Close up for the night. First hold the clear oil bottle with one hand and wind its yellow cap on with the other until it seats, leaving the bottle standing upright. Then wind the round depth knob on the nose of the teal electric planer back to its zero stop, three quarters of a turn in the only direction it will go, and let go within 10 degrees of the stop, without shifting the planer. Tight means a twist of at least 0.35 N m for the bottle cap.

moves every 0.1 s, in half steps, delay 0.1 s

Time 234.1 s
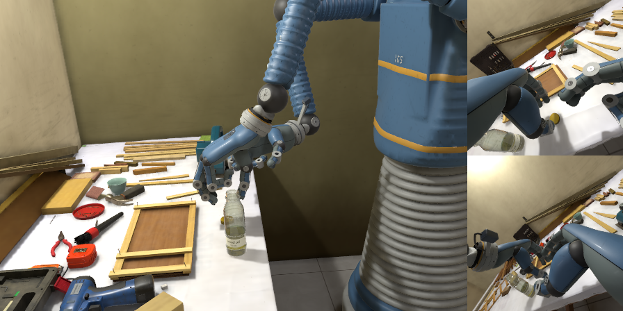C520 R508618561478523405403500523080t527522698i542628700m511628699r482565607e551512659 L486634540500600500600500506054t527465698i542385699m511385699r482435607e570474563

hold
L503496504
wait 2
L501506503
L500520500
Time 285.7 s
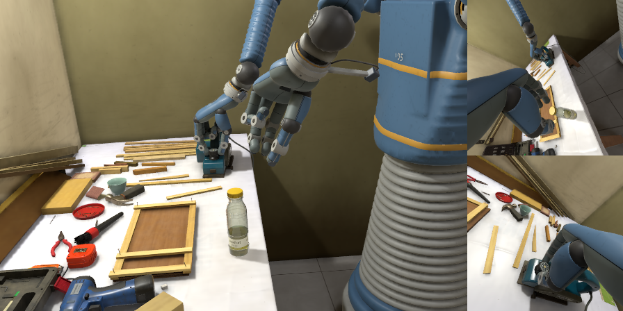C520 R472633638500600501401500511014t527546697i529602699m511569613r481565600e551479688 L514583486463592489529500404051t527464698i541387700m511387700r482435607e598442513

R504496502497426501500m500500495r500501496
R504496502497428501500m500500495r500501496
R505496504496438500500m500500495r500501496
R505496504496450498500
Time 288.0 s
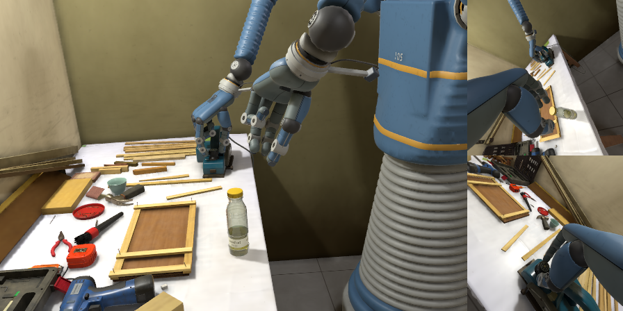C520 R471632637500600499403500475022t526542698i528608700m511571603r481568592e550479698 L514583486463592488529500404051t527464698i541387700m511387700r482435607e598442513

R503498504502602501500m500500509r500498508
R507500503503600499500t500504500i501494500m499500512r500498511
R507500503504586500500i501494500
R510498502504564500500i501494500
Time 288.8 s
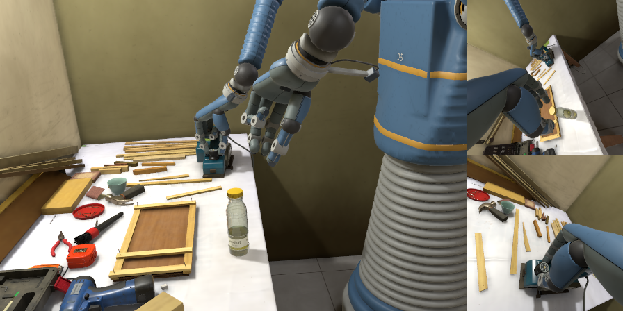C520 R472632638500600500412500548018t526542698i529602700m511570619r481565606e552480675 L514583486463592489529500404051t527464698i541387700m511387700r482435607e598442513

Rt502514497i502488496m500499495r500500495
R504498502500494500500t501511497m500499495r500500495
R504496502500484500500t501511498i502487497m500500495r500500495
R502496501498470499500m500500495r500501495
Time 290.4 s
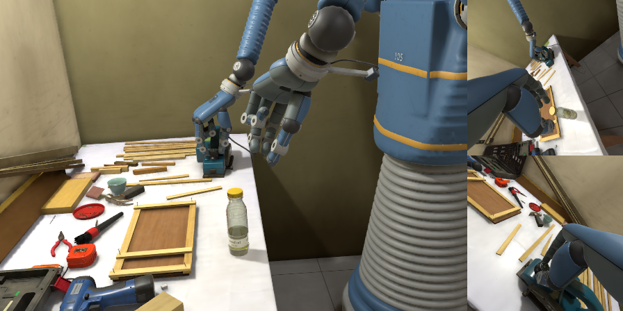C520 R471632638500600501404500472016t530546698i528602700m511572602r481569591e551478696 L514583486463592489529500404051t527464698i541387700m511387700r482435607e598442513

R505498503497478501500
hold
hold
Rt495510497
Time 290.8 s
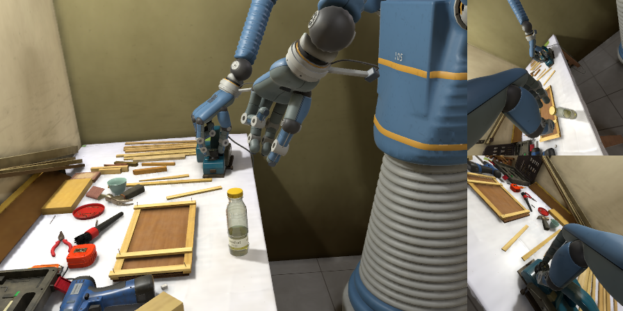C520 R472632637499600500407500463015t530546698i528603700m511572602r481569590e550479700 L514583486463592489529500404051t527464698i541387700m511387700r482435607e598442513

hold
Rt496508498i502488497
Rt499503499i501495499
Rt501500500i500501500
Rt501498500i500502500
Rt501497500i500502500
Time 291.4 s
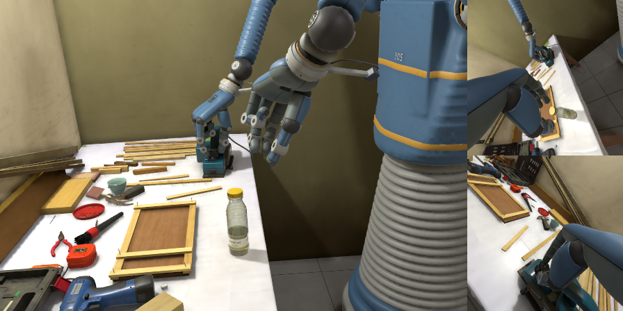C520 R472632637500600500407499463017t529545697i528605700m511572602r481569590e550479701 L514583486463592489529500404051t527464698i541387700m511387700r482435607e598442513

Rt500496500i499503500
Rt499494500i499508499m500497505r500497506
Rt498495500i499507499m500496507r500496510
Ri500504500m500499511r500496510
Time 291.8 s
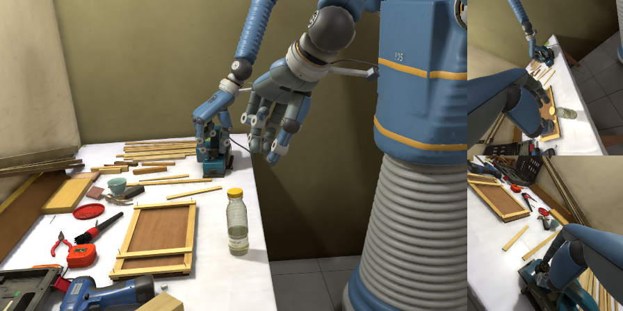C520 R472632637500600500407500463025t529539697i527612700m511569606r481566596e550479701 L514583486463592489529500404051t527464698i541387700m511387700r482435607e598442513

Rt498499500m500500510r500499509
Ri500499500m500500505r500499506
R501488503m500500504r500500505
R501474503m500500504
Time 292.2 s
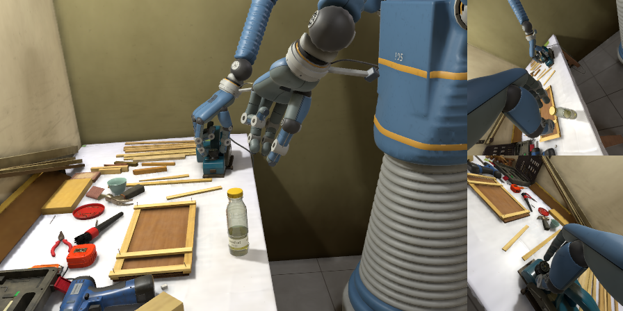C520 R472632638500600500407500463027t527538697i527613700m511569615r481565605e550479701 L514583486463592489529500404051t527464698i541387700m511387700r482435607e598442513

R503452504
R507432503500502500500m499501503e518450475
R514418507497510505500e522448506
R525414512493520510500
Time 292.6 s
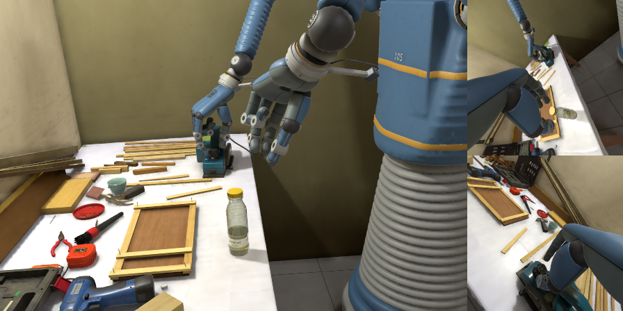C520 R472624637499600499407499464027t527538697i527613700m511569619r481565606e554471702 L514583486463592489529500404051t527464698i541387700m511387700r482435607e598442513

R535428514490528513500m500501501
R541444517488532516500
R543458518488534516500
R542464515487534518500
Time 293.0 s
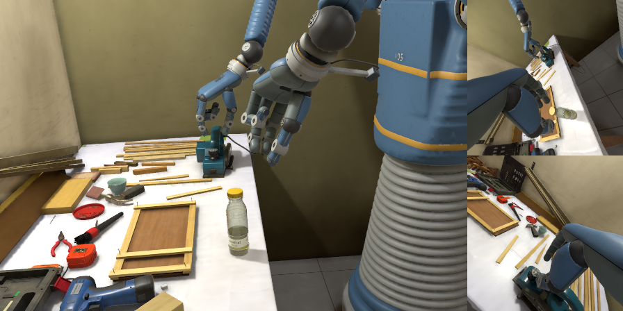C520 R476612639489599494403488480027t527538697i527613700m511570620r481565606e557468715 L514583486463592489529500404051t527464698i541387700m511387700r482435607e598442513

R541466512487534518500
R541466512488532516500
R539466512489530515500
R533470513491528514500e492514498
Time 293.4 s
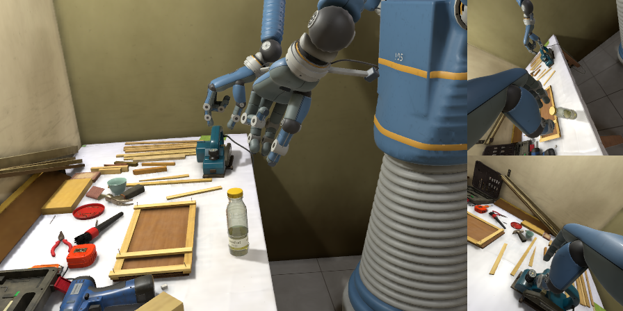C520 R483604641474596490404474504027t527538697i527613700m511570620r481565606e557469720 L514583486463592489529500404051t527464698i541387700m511387700r482435607e597442513

R528478511493522510500e492514494
R520486509495516506500
R513492506
R507496503499504502500
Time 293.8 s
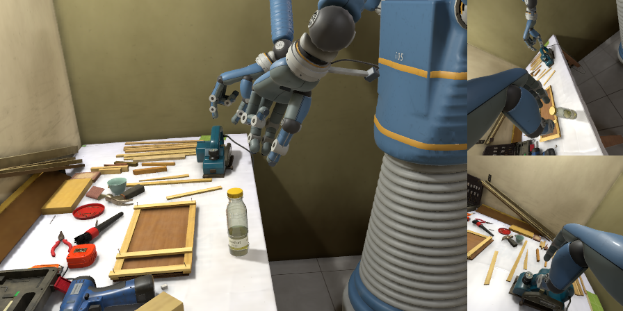C520 R486601642467594489406469516027t527538697i527613700m511570620r481565606e557470720 L514583486463592489529500404051t527464698i541387700m511387700r482435607e597442513

hold
hold
hold
hold
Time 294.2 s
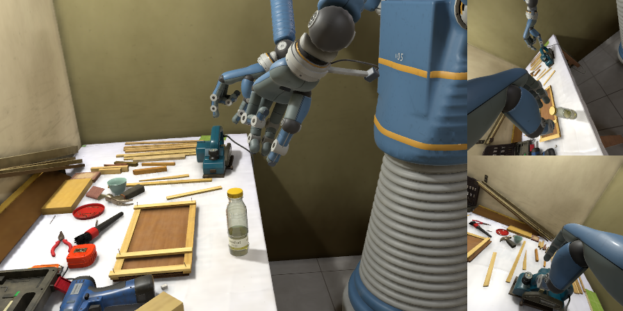C520 R486601642467594489406469516027t527538697i527613700m511570620r481565606e557470719 L514583486463592489529500404051t527464698i541387700m511387700r482435607e597442513

hold
hold
hold
hold
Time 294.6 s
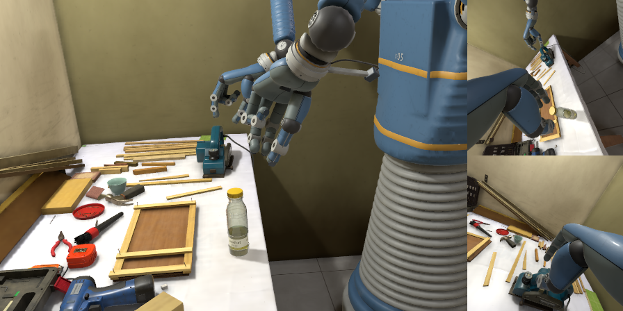C520 R486601642467594489406469516027t527538697i527613700m511570620r481565606e557470719 L514583486463592489529500404051t527464698i541387700m511387700r482435607e597442513

hold
hold
hold
hold
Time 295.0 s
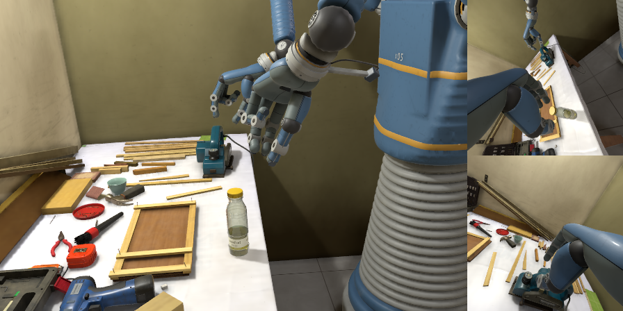C520 R486601642467594489406469516027t527538697i527613700m511570620r481565606e557470719 L514583486463592489529500404051t527464698i541387700m511387700r482435607e597442513

done
